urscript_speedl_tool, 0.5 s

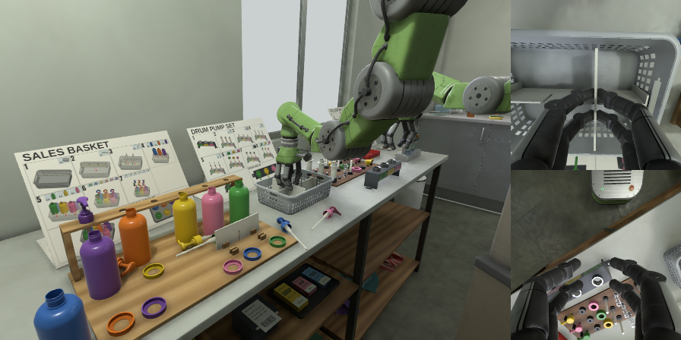R 536 237 1030, 0 100 0, -97 0 -23, 41, tips 18 -29 147, 18 28 147, -18 28 147, -18 -28 147. L 118 369 947, 0 100 1, -72 0 -69, 0, tips 19 6 145, 18 -7 146, -18 -6 146, -18 6 146. Base. Camera 1276, 0 31 95, 100 0 0

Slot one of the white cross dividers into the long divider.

speedl(in_tool([0.000, 0.000, 0.000, 0.00, 0.00, 0.00]), a=5) # right
rq_move(171) # right
set_thumb([0.000, 0.000, 0.000]) # right
set_index([0.000, 0.000, 0.000]) # right
set_middle([0.000, 0.000, 0.000]) # right
set_ring([0.000, 0.000, 0.000]) # right
speedl(in_tool([0.000, 0.000, 0.031, 0.00, 0.00, 0.00]), a=5) # left
rq_move(255) # left
set_thumb([0.000, 0.025, 0.019]) # left
set_index([0.000, -0.035, 0.033]) # left
set_middle([0.000, -0.035, 0.033]) # left
set_ring([0.000, 0.035, 0.032]) # left
set_base([0.000, 0.000, 0.000])
